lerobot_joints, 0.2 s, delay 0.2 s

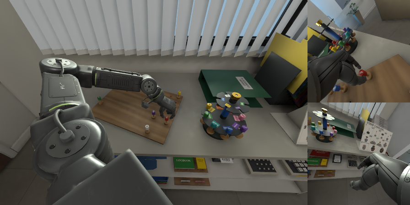R joints 81 93 -75 126 94 -55 24, 423 -299 203, -7 26 -96, 97 25 0, 26, tips 13 13 104, 13 66 106, 5 37 62, -8 34 56, -18 33 50. L joints 87 88 -106 118 100 -40 -33, 412 316 64, 0 0 -100, -62 79 0, 14, tips 13 -20 105, 12 -57 106, 6 -36 62, -9 -34 55, -18 -33 50. Torso joints 641. Base. Head 49 45. Camera 106 62 554, 46 54 -70, 76 -65 0
{"right_j1.pos": 81.1, "right_j2.pos": 92.6, "right_j3.pos": -75.2, "right_j4.pos": 126.1, "right_j5.pos": 94.0, "right_j6.pos": -54.8, "right_j7.pos": 24.1, "right_grip.pos": 32, "right_thumb_x.pos": 12.7, "right_thumb_y.pos": 12.7, "right_thumb_z.pos": 104.4, "right_index_x.pos": 13.0, "right_index_y.pos": 65.8, "right_index_z.pos": 105.6, "right_middle_x.pos": 5.3, "right_middle_y.pos": 36.6, "right_middle_z.pos": 62.4, "right_ring_x.pos": -8.2, "right_ring_y.pos": 33.7, "right_ring_z.pos": 55.6, "right_little_x.pos": -17.8, "right_little_y.pos": 32.8, "right_little_z.pos": 49.9, "left_j1.pos": 86.8, "left_j2.pos": 88.2, "left_j3.pos": -105.9, "left_j4.pos": 117.5, "left_j5.pos": 100.5, "left_j6.pos": -39.6, "left_j7.pos": -32.8, "left_grip.pos": 18, "left_thumb_x.pos": 12.6, "left_thumb_y.pos": -19.7, "left_thumb_z.pos": 104.6, "left_index_x.pos": 12.4, "left_index_y.pos": -56.8, "left_index_z.pos": 105.9, "left_middle_x.pos": 5.5, "left_middle_y.pos": -36.1, "left_middle_z.pos": 62.0, "left_ring_x.pos": -8.5, "left_ring_y.pos": -33.8, "left_ring_z.pos": 55.4, "left_little_x.pos": -17.7, "left_little_y.pos": -32.7, "left_little_z.pos": 49.6, "t1.pos": 640.6, "forward.pos": 0.0, "left.pos": 0.0, "turn_left.pos": 0.0, "pan.pos": 49.1, "tilt.pos": 44.7}

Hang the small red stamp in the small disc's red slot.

{"right_j1.pos": 81.1, "right_j2.pos": 92.6, "right_j3.pos": -75.2, "right_j4.pos": 126.2, "right_j5.pos": 94.0, "right_j6.pos": -54.8, "right_j7.pos": 24.1, "right_grip.pos": 32, "right_thumb_x.pos": 12.7, "right_thumb_y.pos": 12.7, "right_thumb_z.pos": 104.4, "right_index_x.pos": 13.0, "right_index_y.pos": 65.8, "right_index_z.pos": 105.6, "right_middle_x.pos": 5.3, "right_middle_y.pos": 36.6, "right_middle_z.pos": 61.9, "right_ring_x.pos": -8.2, "right_ring_y.pos": 33.6, "right_ring_z.pos": 55.5, "right_little_x.pos": -17.5, "right_little_y.pos": 32.9, "right_little_z.pos": 49.7, "left_j1.pos": 86.0, "left_j2.pos": 87.8, "left_j3.pos": -106.4, "left_j4.pos": 117.1, "left_j5.pos": 100.2, "left_j6.pos": -38.5, "left_j7.pos": -33.1, "left_grip.pos": 0, "left_thumb_x.pos": 12.7, "left_thumb_y.pos": -27.1, "left_thumb_z.pos": 104.6, "left_index_x.pos": 13.9, "left_index_y.pos": -46.1, "left_index_z.pos": 106.0, "left_middle_x.pos": 5.5, "left_middle_y.pos": -36.2, "left_middle_z.pos": 62.2, "left_ring_x.pos": -8.6, "left_ring_y.pos": -33.9, "left_ring_z.pos": 55.4, "left_little_x.pos": -17.5, "left_little_y.pos": -32.6, "left_little_z.pos": 49.6, "t1.pos": 640.7, "forward.pos": -0.1, "left.pos": 0.0, "turn_left.pos": 0.0, "pan.pos": 49.0, "tilt.pos": 44.7}
